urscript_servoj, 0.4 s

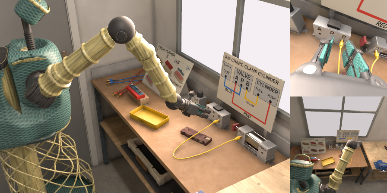R joints 133 18 -1 108 152 -30 -1, 885 -317 125, 82 17 -55, 21 -98 2, 34. Torso joints 629. Camera 204 -1719 1109, 21 84 -49, 96 -27 -5
servoj([2.3257, 0.3215, -0.0107, 1.8806, 2.6451, -0.5198, -0.0161])
rq_move(177)
set_torso([0.629])

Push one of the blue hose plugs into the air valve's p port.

servoj([2.4702, 0.2129, -0.0804, 2.1227, 2.6940, -0.6362, 0.0213])
